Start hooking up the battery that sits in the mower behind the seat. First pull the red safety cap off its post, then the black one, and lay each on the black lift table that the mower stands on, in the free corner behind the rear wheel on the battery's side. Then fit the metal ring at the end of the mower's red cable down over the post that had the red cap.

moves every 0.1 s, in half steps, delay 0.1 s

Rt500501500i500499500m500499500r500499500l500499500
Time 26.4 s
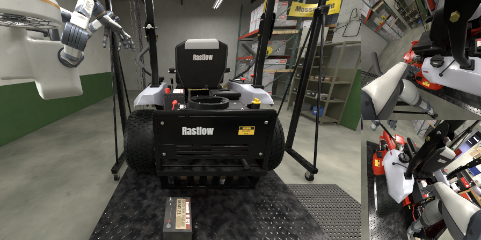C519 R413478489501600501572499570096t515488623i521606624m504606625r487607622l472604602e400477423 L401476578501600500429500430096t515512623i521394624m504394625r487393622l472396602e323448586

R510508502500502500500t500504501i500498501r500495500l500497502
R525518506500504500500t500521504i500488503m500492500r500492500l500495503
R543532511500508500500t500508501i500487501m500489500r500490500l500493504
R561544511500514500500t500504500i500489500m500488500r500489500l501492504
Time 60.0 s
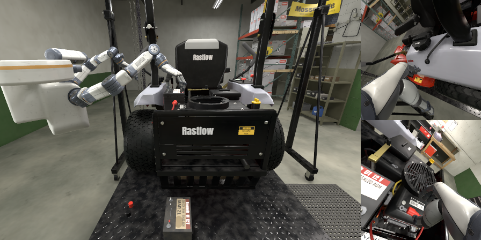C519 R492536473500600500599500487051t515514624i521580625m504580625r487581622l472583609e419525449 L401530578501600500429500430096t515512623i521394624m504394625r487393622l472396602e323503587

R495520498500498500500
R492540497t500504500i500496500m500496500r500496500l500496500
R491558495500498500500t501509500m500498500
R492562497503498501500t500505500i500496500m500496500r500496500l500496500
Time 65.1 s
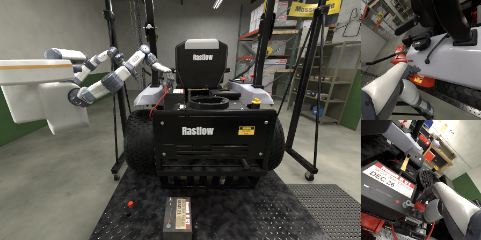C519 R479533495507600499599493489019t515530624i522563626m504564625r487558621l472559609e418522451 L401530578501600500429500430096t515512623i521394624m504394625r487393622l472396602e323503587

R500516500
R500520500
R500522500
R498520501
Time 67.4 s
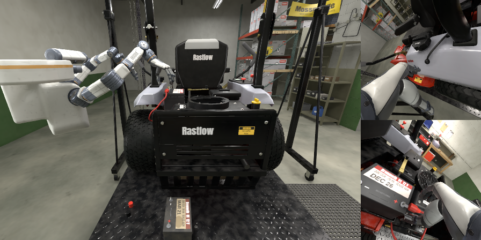C519 R475523494507600500599493489055t515512625i521582625m504582625r487582621l472585610e417518452 L401530578501600500429500430096t515512623i521394624m504394625r487393622l472396602e323503586

R456440481e475462490
R466460485e477470489
R480480490e486482493
R492492497
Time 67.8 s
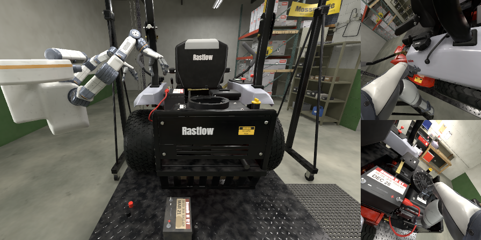C519 R468514490507600500599493490056t515512625i521582625m504582625r487582621l472585610e412512450 L401530578501600500429500430096t515512623i521394624m504394625r487393622l472396602e323503587

hold
hold
hold
hold
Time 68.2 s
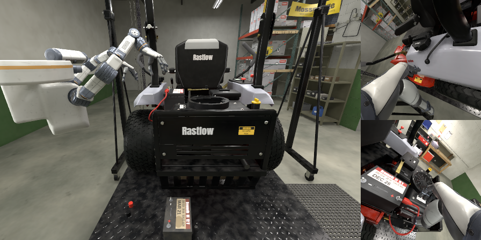C519 R467513491507600499599493490056t515512625i521582625m504582625r487582621l472585610e412511450 L401530578501600500429500430096t515512623i521394624m504394625r487393622l472396602e323503587

hold
hold
hold
hold
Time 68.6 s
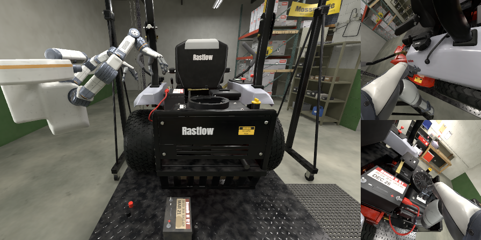C519 R467513491507600499599493490056t515512625i521582625m504582625r487582621l472585610e412511450 L401530578501600500429500430096t515512623i521394624m504394625r487393622l472396602e323503587

done
